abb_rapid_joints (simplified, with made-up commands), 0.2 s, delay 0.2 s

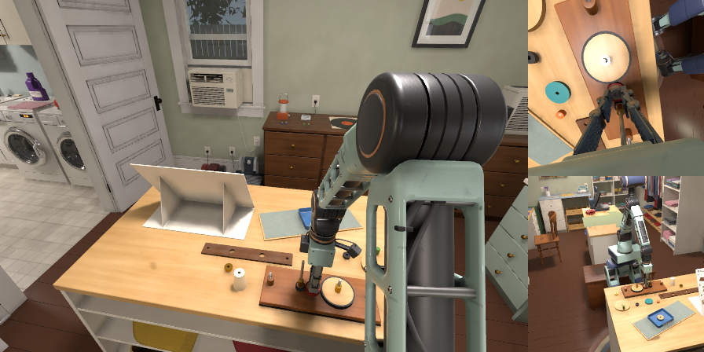R joints 6 27 2 119 -1 35 98, 446 -32 58, -1 1 -100, -98 21 1, 21. Torso joints 385. Base. Camera 10 131 684, 85 -4 -52, -4 -100 0
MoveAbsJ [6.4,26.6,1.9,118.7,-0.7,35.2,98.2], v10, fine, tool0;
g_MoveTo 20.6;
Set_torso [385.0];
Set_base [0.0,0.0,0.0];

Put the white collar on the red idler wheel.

MoveAbsJ [6.3,26.6,1.9,118.6,-0.8,35.2,98.2], v10, fine, tool0;
g_MoveTo 37.8;
